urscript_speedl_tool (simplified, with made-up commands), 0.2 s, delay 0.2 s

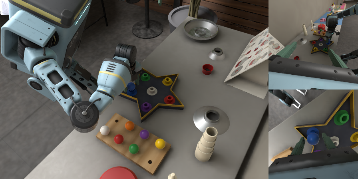R -73 770 681, 1 100 2, 81 -2 58, 60. L 141 509 984, -11 35 -93, -92 32 23, 110. Base. Camera 838, -6 76 65, 100 8 0

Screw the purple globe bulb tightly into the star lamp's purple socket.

right: speedl(in_tool([-0.015, 0.032, -0.109, -1.21, -0.31, -1.51]), a=5)
right: rq_move(116)
left: speedl(in_tool([0.000, 0.000, 0.000, 0.00, 0.00, 0.00]), a=5)
left: rq_move(0)
set_base([0.000, 0.000, 0.00])
